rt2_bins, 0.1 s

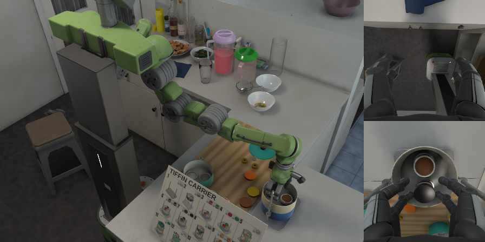R 130 -758 111, -1 1 -100, -100 0 1, 58, tips 19 -38 147, 18 37 146, -18 32 148, -18 -32 148. L 459 263 151, 0 0 -100, 0 -100 0, 126, tips 18 74 147, 18 -74 147, -18 -74 147, -18 74 147. Base. Camera -746 -1049 1253, 56 50 -66, 64 -77 -5

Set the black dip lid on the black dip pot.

0 128 129 127 128 128 128 136 128 128 128 128 128 128 128 128 128 128 128 128 128 128 128 128 128 128 0 128 128 128 128 128 128 128 128 128 128 128 128 128 128 128
